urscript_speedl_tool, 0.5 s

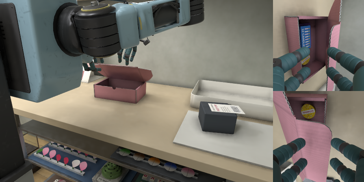R -49 149 894, -21 95 22, -34 14 -93, 38, tips 19 -27 131, 19 27 131, -19 27 131, -19 -27 131. L -187 172 879, 27 63 73, 21 -78 59, 25, tips 19 21 131, 19 -21 131, -19 -21 131, -19 21 131. Base. Camera 1223, 0 33 95, 100 -1 0

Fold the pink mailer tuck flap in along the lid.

speedl(in_tool([-0.002, 0.000, -0.015, 0.01, 0.00, 0.01]), a=5) # right
rq_move(168) # right
set_thumb([0.000, 0.000, 0.000]) # right
set_index([0.000, 0.000, 0.000]) # right
set_middle([0.000, 0.000, 0.000]) # right
set_ring([0.000, 0.000, 0.000]) # right
speedl(in_tool([-0.003, -0.003, 0.005, -0.04, 0.00, 0.00]), a=5) # left
rq_move(197) # left
set_thumb([0.000, 0.000, 0.000]) # left
set_index([0.000, 0.000, 0.000]) # left
set_middle([0.000, 0.000, 0.000]) # left
set_ring([0.000, 0.000, 0.000]) # left
set_base([0.000, 0.000, 0.000])
